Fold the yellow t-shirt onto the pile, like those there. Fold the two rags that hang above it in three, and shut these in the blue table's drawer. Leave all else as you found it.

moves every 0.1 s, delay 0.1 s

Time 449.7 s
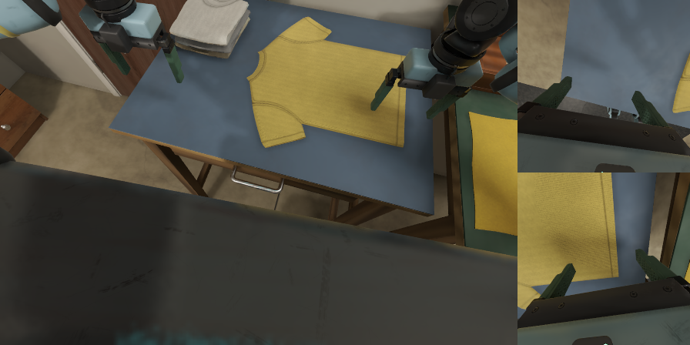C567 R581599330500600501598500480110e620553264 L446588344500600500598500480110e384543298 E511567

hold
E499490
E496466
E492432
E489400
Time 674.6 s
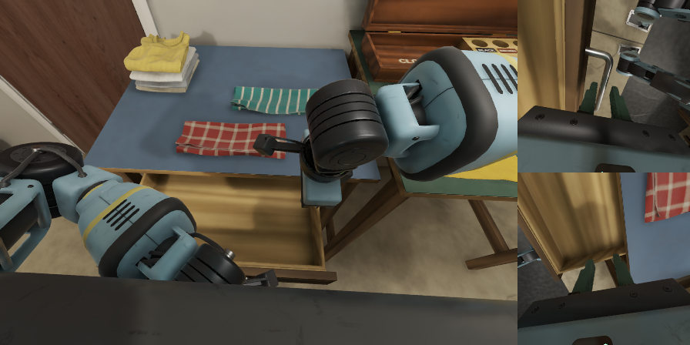C557 R524595302501598520505480598034e600539289 L481623257486599497495496400024e421571297 E503557

L503471505490499508500e514467514
L504470508489498506500e505473509
R500499501500502501500 L502474513493495503500
R501500502500505501500 L500480516497494500503
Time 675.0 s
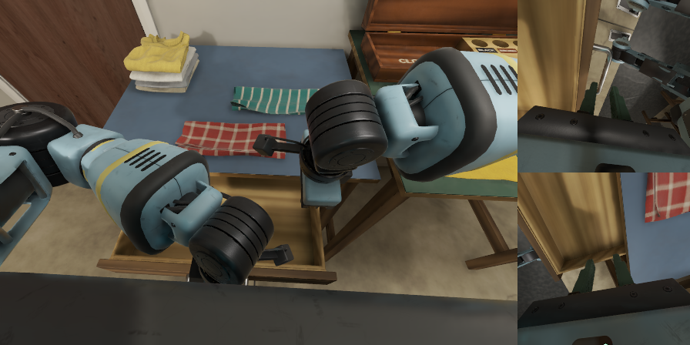C557 R524595303501598520508480598034e600539289 L482609262478596483501483401024e424559301 E503557

R502500504501507501500 L499483521501493497500
R503500506502508502500 L499485525505492495500
R505500509502509502500 L498486528506491495500
R507499512501509502500 L498487530506491495504
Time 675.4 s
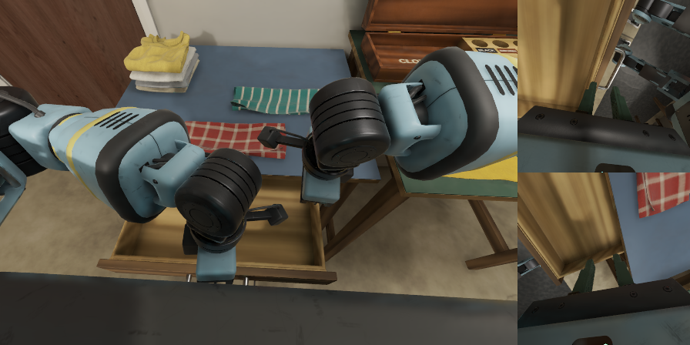C557 R526595305501598522519478596034e602540288 L482603272485598486511487401027e416553301 E503557

R508499514501509502500 L497488533506491495500
R508500514501509502503 L497490534506491495500
R507500515502509502500 L498493534506491494500
R507500515502510502500 L498495534506491494500
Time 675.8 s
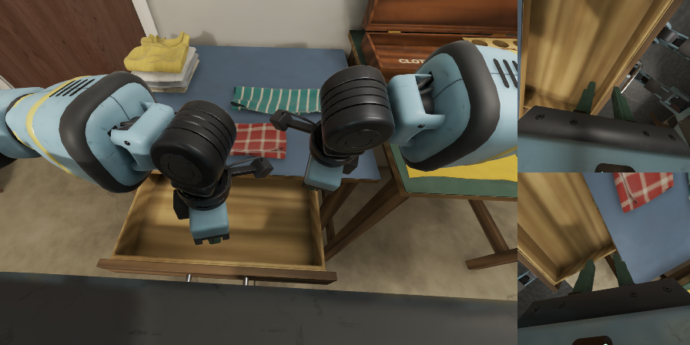C557 R529595312501597523533477592037e605541287 L481599286495600493524495403031e407550298 E503557

R507500515502510503500 L499497533506491495500
R506499516501510503500 L499499532505490496503
R506500516501510504500 L500500531504489497500e494496498
R505501516502511504500 L500500531504488497500
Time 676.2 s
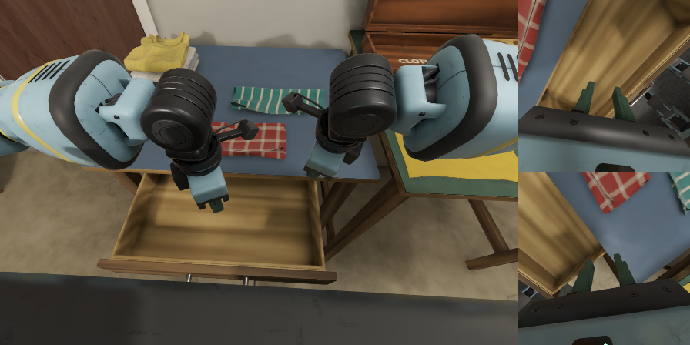C557 R532595318500597525548478585037e607542286 L481598301502600500539499408034e402549297 E503557

R506501517502512504500 L500500530504488497500
R505500517501512505500e503500498 L500501530504488497500
R505501518501511505500 L500501531504488497500
R505501519502511504500 L501501531504488497503
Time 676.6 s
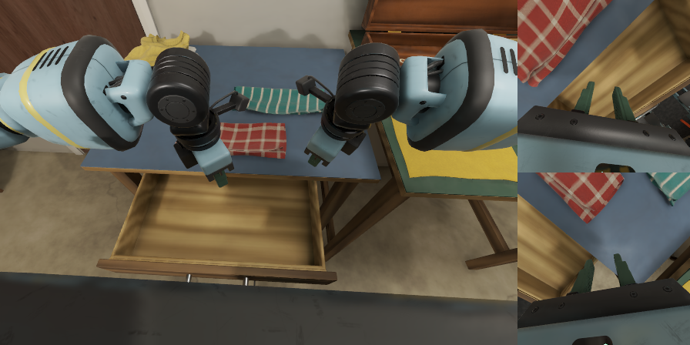C557 R535595326498596527564480575037e608543285 L481598314506600507555502417034e402549296 E503557

R506501520502511504500 L501501531503488497500
R505501521502511505500 L501501531503488496500
R505502521502512505500 L501501531504488496500
R505502522501512504503 L501501532504488497500e506497503
